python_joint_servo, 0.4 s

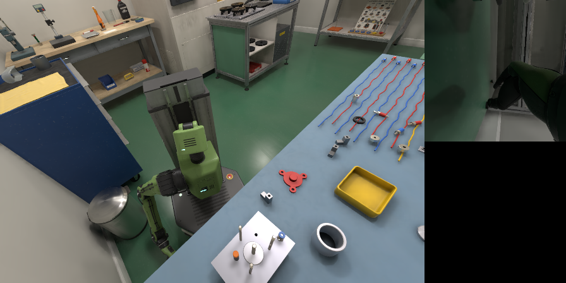R joints -42 34 90 23 -33, 291 -350 89, 73 -36 -58, 53 84 15, 17, tips 15 25 125, 15 70 126, 7 44 74, -10 40 66. Torso joints 92. Base. Camera 588 -22 1351, -68 13 -72, 32 94 -13
arm.servo_j([-0.730, 0.591, 1.576, 0.399, -0.574])
arm.gripper.move(0.017)
arm.move_thumb(0.015, 0.025, 0.125)
arm.move_index(0.015, 0.070, 0.126)
arm.move_middle(0.007, 0.044, 0.074)
arm.move_ring(-0.010, 0.040, 0.066)
torso.move(0.092)
base.move(0.000, 0.000, 0.000)

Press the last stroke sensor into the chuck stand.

arm.servo_j([-0.730, 0.589, 1.578, 0.397, -0.576])
arm.move_index(0.015, 0.071, 0.126)
base.move(0.000, 0.000, 0.239)
